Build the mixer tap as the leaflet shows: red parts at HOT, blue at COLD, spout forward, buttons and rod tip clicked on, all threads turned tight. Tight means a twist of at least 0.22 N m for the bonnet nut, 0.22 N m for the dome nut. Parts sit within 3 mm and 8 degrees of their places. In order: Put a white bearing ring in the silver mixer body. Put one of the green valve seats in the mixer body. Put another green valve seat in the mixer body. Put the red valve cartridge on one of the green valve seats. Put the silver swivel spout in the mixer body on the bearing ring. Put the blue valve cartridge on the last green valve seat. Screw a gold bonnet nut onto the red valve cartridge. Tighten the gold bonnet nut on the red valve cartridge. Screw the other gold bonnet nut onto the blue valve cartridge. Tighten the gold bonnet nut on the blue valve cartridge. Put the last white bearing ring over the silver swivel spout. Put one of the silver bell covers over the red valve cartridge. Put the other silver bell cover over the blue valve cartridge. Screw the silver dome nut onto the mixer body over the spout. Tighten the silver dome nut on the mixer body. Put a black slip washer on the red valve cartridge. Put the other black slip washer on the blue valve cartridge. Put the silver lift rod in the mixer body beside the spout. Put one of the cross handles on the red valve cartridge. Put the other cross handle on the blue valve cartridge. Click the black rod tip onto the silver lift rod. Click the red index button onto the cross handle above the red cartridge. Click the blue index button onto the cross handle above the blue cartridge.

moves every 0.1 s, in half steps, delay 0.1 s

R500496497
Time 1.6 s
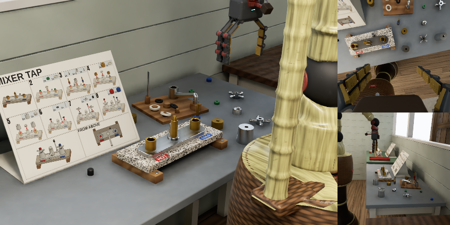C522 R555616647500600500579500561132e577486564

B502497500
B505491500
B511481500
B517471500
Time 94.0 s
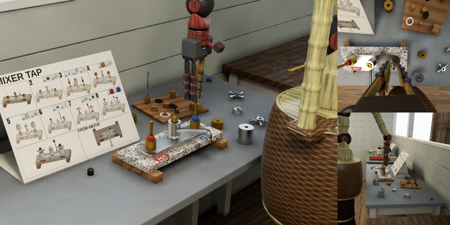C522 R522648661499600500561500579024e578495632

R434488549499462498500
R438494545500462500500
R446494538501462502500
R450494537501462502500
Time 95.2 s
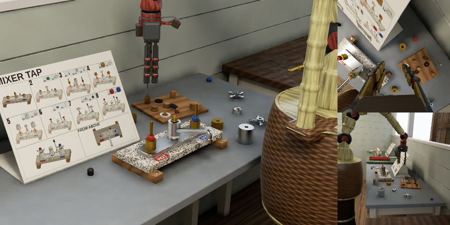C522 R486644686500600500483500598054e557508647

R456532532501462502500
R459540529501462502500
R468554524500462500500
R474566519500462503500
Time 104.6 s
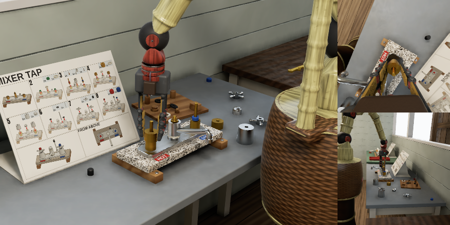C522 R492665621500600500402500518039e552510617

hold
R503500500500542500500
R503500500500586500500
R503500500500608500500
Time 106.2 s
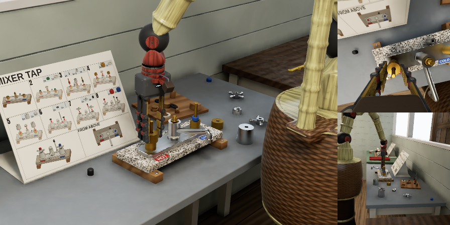C522 R492665620500600499587500550039e551510617

R501498504503610500500
R501498504502612499500
R501498504502612499500
R503498503502610499500
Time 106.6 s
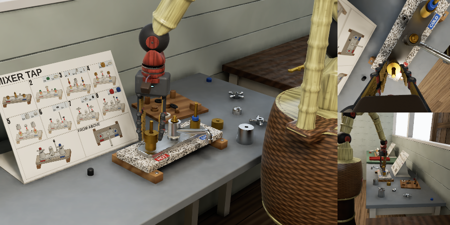C522 R492665620500600499597500474039e551510617

R503498503502610499500
R503498503502612499500
R503498503502604499500
R503498503502566499500
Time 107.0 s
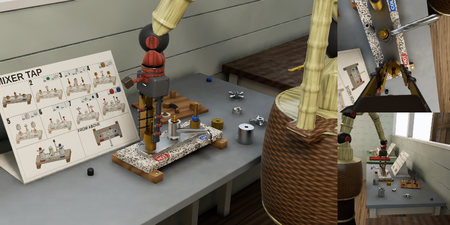C522 R491665621500600499550500413039e551510617

R503498503502528499500
hold
hold
R504498505500500500510
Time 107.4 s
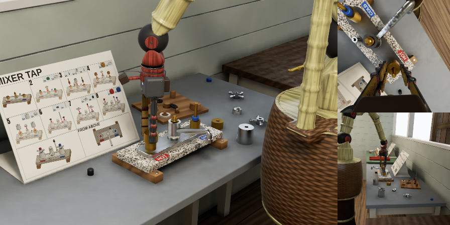C522 R491665621500600500522499403039e551510617

R505498503500500500509
hold
R504498502
hold
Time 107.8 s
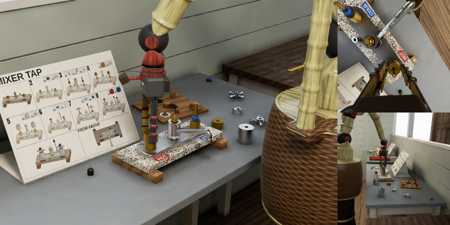C522 R492666621500600499522499403045e551510617

hold
hold
hold
hold
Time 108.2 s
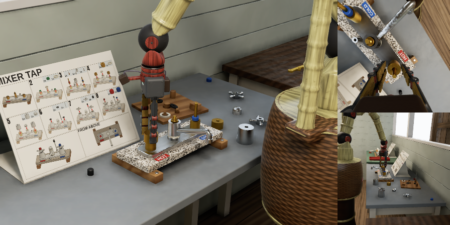C522 R492666621500600500522499403048e551510617

R503496500500454500500
R503496500500410500500
R503496500500388500500
R503498500500386500500
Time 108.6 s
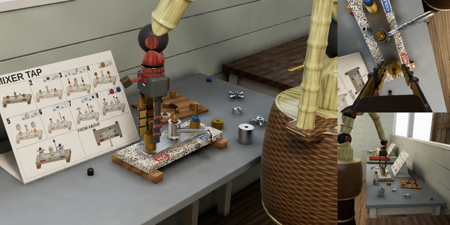C522 R492666621501600500551500414048e551510617

R503498500498386501500
R503496500498386501500
R503496500500388500500
R503496500500388500500
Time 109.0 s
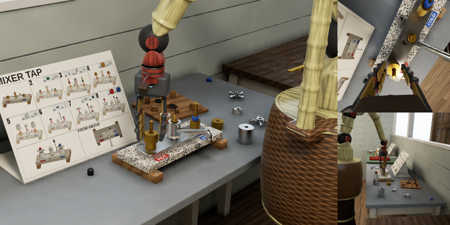C522 R492666621500600500599500488048e551510617

R502496499500386500500
R503496500500386500500
R503496500500386500500
R503496500500386500500
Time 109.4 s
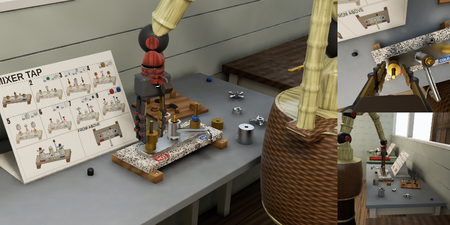C522 R492666621500600500583500555048e551510617

R503496500500386500500
R503496500499386498500
R502496499499388498500
R502496499498388501500
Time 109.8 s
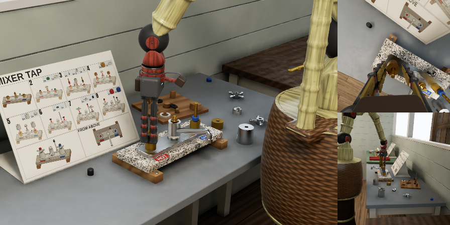C522 R492665621500600500507500600048e551510617

R504498499498386501500
R506498500500386500500
R503496500500386500500
R502496499500386500500
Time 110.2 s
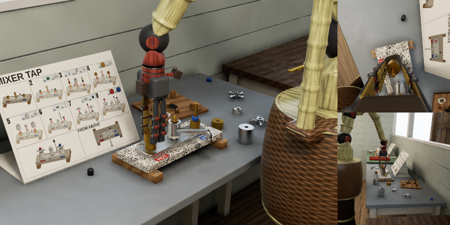C522 R492666621500600500432500574048e551510617

R502496499498388501500
R503496500498388501500
R503496500500386500500
R503496500500386500500
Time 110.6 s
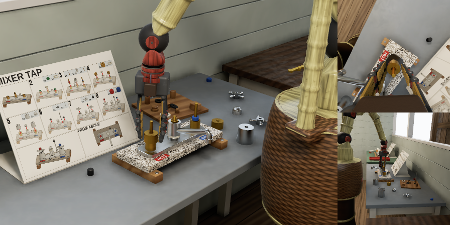C522 R492665621500600499400500502048e551510617

R502496499500386500500
R503496500498388501500
R503496500498386501500
R504498499500394500500
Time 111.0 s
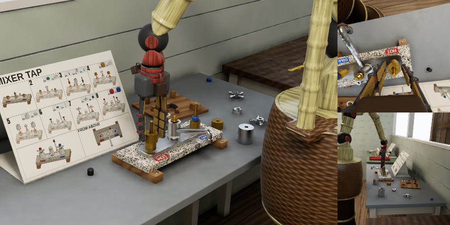C522 R492665621500600500430500429048e551510617

R503496500500432500500
R504496499500474500500
R503496500
hold
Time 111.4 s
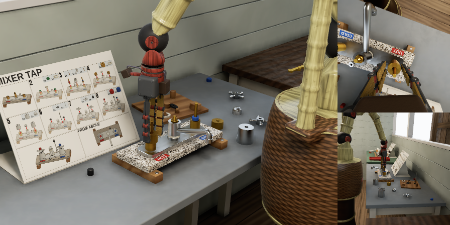C522 R492665621500600500464500407048e551510617

R502496499500500500460
R502496499500500500460
R503496500500500500460
hold
R503498500500500500460
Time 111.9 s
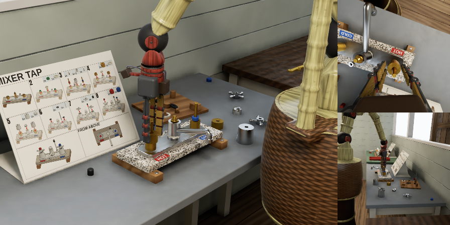C522 R492665621501600500464500407046e551510617

R504498502500500500460
hold
hold
hold
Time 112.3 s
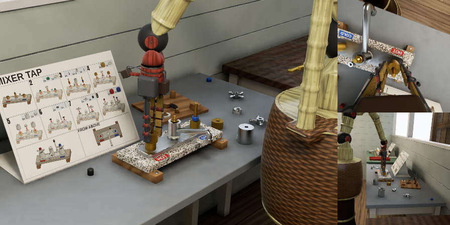C522 R491665621500600500464500407039e551510617

hold
R504498502501546502500
R504498502501590502500
R504498502501612502500
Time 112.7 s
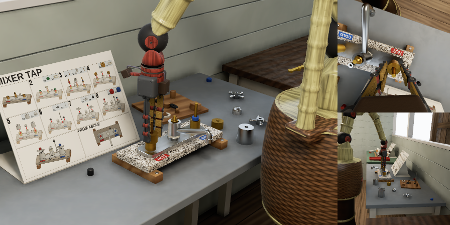C522 R491665621500600500455500411039e551510617

R504498502502614499500
R504498502502616499500
R504498502502616499500
R503498500502616499500
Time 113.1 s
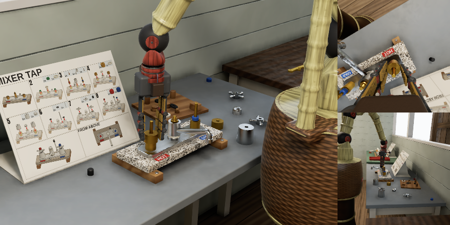C522 R492665621500600499404500471039e551510617

R503498500502616499500
R503498500502614499500
R503498500502614499500
R501498502500614500500
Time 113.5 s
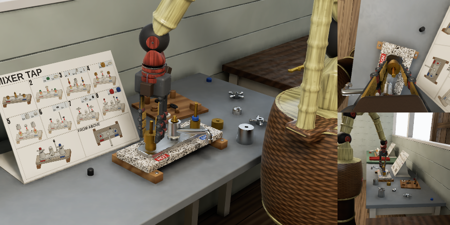C522 R492666621500600500413500550039e551510617

R501498502500614500500
R501498502500614500500
R501498502500614500500
R501498502500614500500
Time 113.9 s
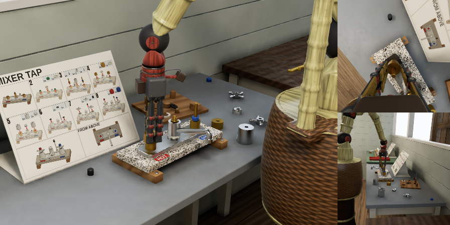C522 R492666621500600500477500597039e551510617

R501498502500614500500
R501498502503614500500
R501498502503614500500
R500498503503614500500
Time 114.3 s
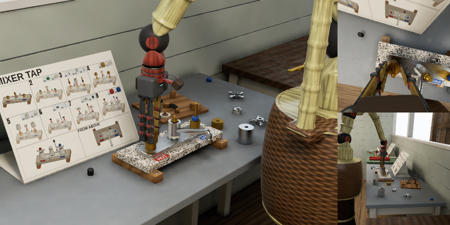C522 R492666621500600500555500584039e551510617

R500498503502614499500
R501498504502614499500
R501498504502614499500
R501498504502614499500
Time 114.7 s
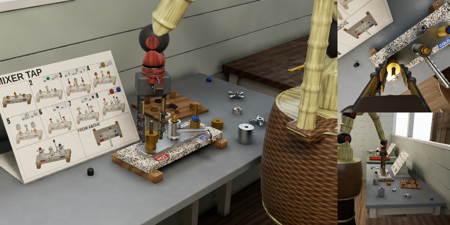C522 R492666621500600499598500517039e551510617

R503498503503614497500
R503498503503614497500
R503498503502614499500
R503498503502616499500
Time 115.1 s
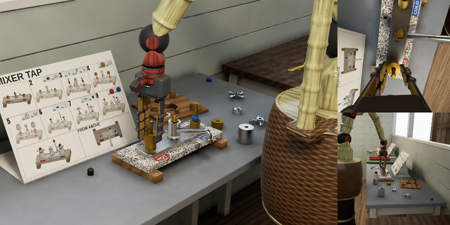C522 R492666620500600500580500440039e551510617

R503498503502608499500
R503498503500568500500
R503498503500528500500
hold
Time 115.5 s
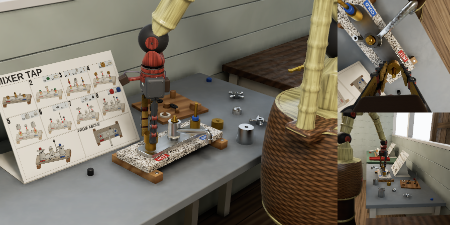C522 R491666621500600500523500403039e551510617

hold
R503498503500498500510
R503498503500498500509
hold
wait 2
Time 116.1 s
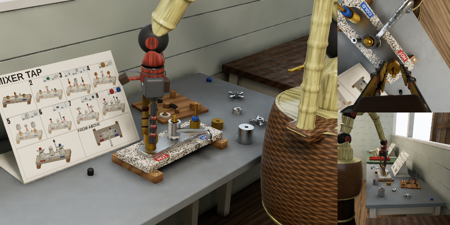C522 R491666621500600500521500402039e551511617

hold
R504496499
hold
hold
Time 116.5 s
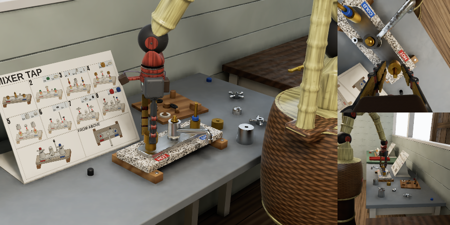C522 R491666621500600500521500402048e551511617

hold
hold
R503496500500454500500
R503496500500410500500
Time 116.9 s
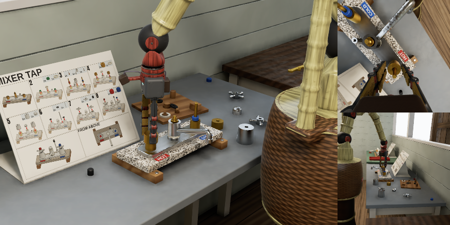C522 R492666621500600500521500402048e551511617

R503496500500388500500
R503496500500386500500
R504496499498386501500
R504496499498386501500
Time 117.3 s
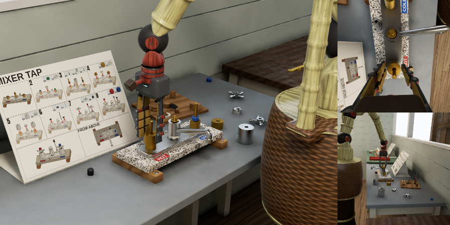C522 R492666621500600500580500440048e551510617

R503498500500386500500
R500496500500386500500
R502496499500386500500
R503496500500386500500
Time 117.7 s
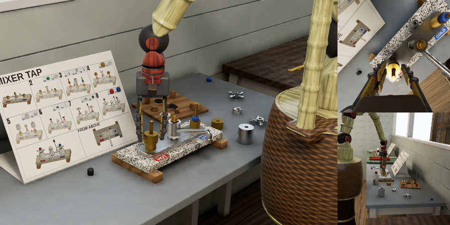C522 R492666621500600500599500517048e551510617

R503498500500386500500
R503496500500386500500
R503496500500388500500
R503496500499388498500
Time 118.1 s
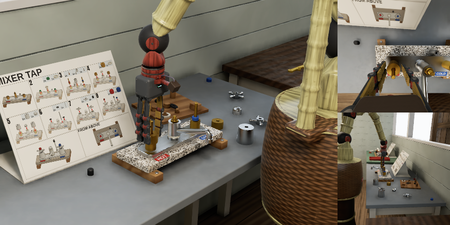C522 R492666621500600500555500584048e551510617

R503498500499386498500
R503498500500386500500
R504498499498386501500
R503496497498386501500
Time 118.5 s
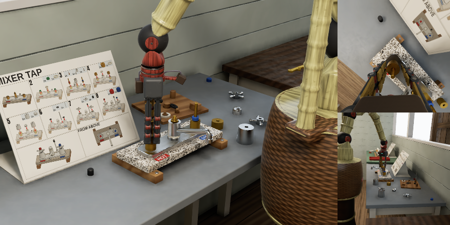C522 R492666621500600500477500597048e551510617

R503496500500386500500
R503496500500386500500
R502496499500386500500
R502496499498386501500
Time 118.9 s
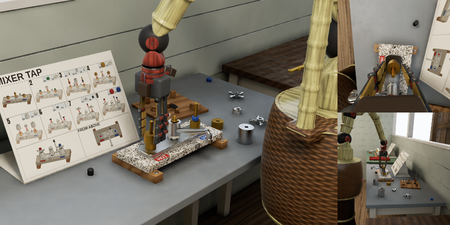C522 R492666621500600500413500550048e551510617

R503496500498386501500
R503496500500386500500
R503496500500386500500
R502498499500388500500
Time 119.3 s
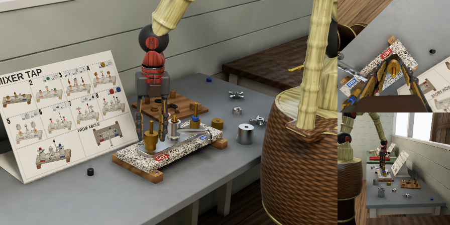C522 R492666621500600500404500471048e551510617

R503498500498388501500
R504496499498394501500
R504496499500430500500
R503496500
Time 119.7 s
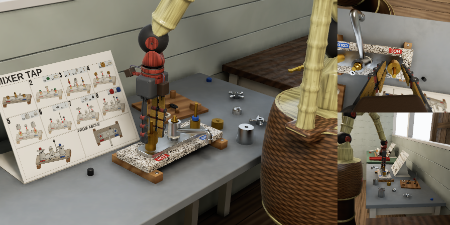C522 R492666621500600500453500412048e551510617

R503496500500496500500
R503496500
hold
R503498500500500500460
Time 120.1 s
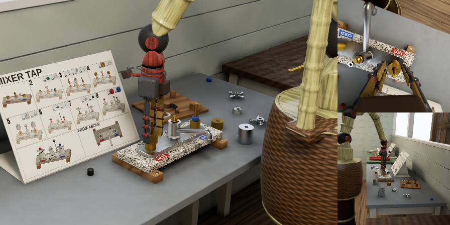C522 R492666621500600500465500406048e551510617

R503496500500500500460
R502496499500500500460
hold
hold
R503496500500500500460
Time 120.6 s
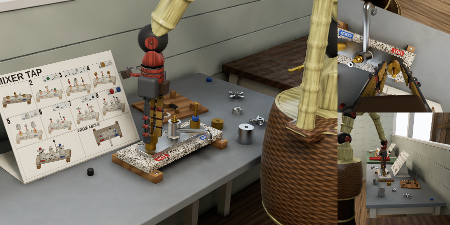C522 R491666621501600500465500406041e551511617

R504496502500500500490
R504496502500500500490
R504496502501500502490
hold
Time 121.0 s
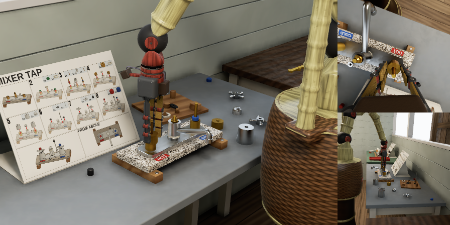C522 R491666621501600500465500406039e551510617

hold
hold
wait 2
R504498502500546500500
R504498502500592500500
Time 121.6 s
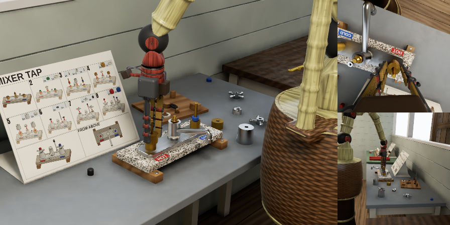C522 R491666621500600500463500407039e551510617

R504498502500614500500
R504498502500614500500
R504498502500614500500
R503498500500616500500
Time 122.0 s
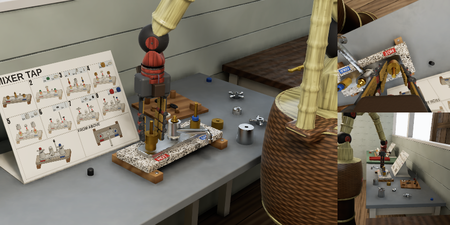C522 R492666621500600500408500461039e551510617

R503498500502616499500
R503498500502614499500
R503498500502614499500
R503498500500614500500
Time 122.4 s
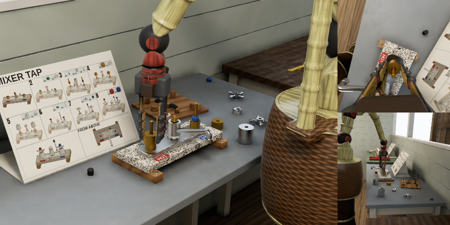C522 R492666621500600500409500541039e551510617

R501498502500614500500
R501498502500614500500
R501498502500614500500
R501498502500614500500
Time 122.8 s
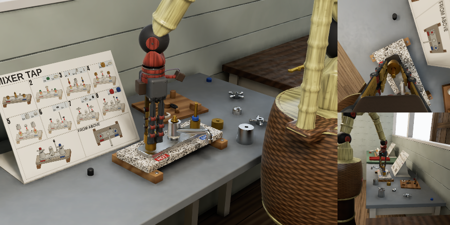C522 R492666621500600500467500594039e551510617

R501498502501614502500
R501498502501614502500
R500498503503614500500
R500498503502614499500
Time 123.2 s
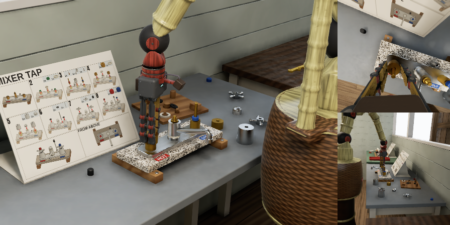C522 R492666621500600499537501593039e551510617

R500498503503614500500
R500498503503614500500
R501498504503614500500
R501498504503614500500
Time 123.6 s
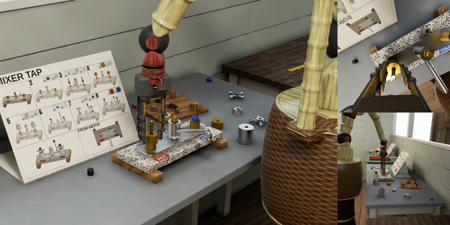C522 R492666620500600499596500527039e551511617

R501498504502614499500
R503498503502614499500
R503498503502614499500
R503498503502612499500
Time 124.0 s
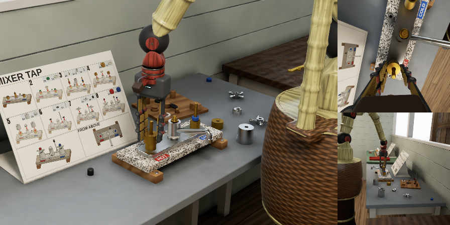C522 R492666620500600499586500449039e551511617

R503498503502612499500
R503498503502606499500
R503496503502570499500
hold
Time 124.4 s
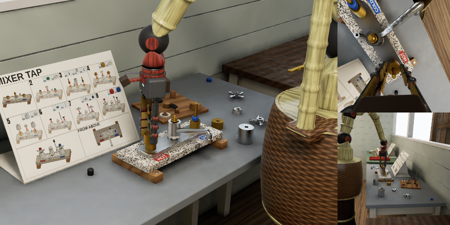C522 R491666621500600499527499404039e551511617

hold
hold
R503496503502500499510
R503496503502500499509
hold
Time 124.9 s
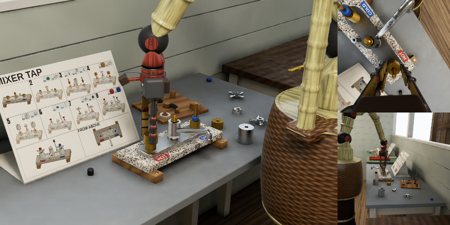C522 R491666621500600499521499402039e551511617

hold
hold
hold
hold
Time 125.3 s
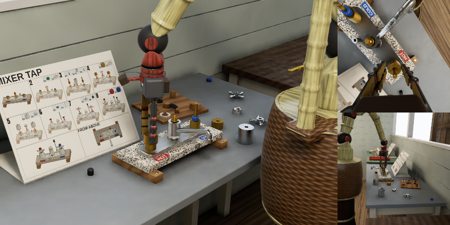C522 R491666621501600500521500402048e550511617

hold
hold
hold
R504498499498454501500
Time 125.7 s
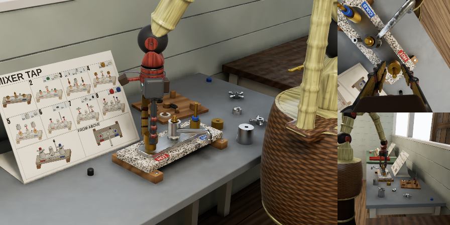C522 R491666621501600500521500402048e550511617

R504498499498408501500
R503496500500388500500
R503496500500386500500
R503496500500386500500
